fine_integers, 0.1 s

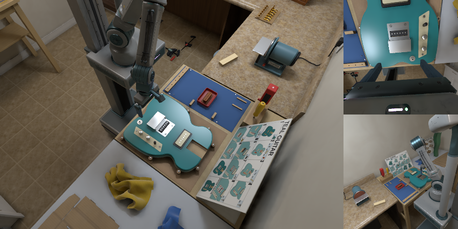R 373 -192 159, 1 0 -100, -1 -100 0, 108. Base. Camera 747 -555 988, -28 41 -87, 82 58 1
37262,-19242,15896,-31384,222,-228,10830,0,0,0

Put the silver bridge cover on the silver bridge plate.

35084,-19226,18291,-31378,225,-70,10830,-2,2,-5
